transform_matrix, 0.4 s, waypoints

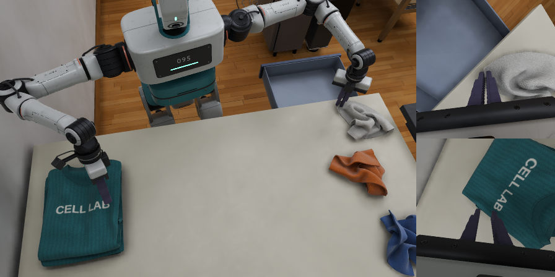R 460 -382 950, 42 -12 -90, -89 -26 -38, 28. L 346 614 815, 6 4 -100, 72 69 7, 6. Base. Camera 830 -144 1871, -44 14 -89, 34 94 -2
right matrix: 0.190 -0.889 0.416 0.460 -0.959 -0.259 -0.116 -0.382 0.211 -0.376 -0.902 0.950; gripper: 0.028
left matrix: -0.689 0.722 0.058 0.346 0.724 0.688 0.044 0.614 -0.008 0.072 -0.997 0.815; gripper: 0.006
base: 0.000 0.000 0.000

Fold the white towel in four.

right matrix: 0.280 -0.873 0.399 0.459 -0.933 -0.345 -0.100 -0.377 0.225 -0.345 -0.911 0.958
left matrix: -0.689 0.723 0.049 0.351 0.725 0.687 0.048 0.616 0.001 0.069 -0.998 0.834; gripper: 0.007
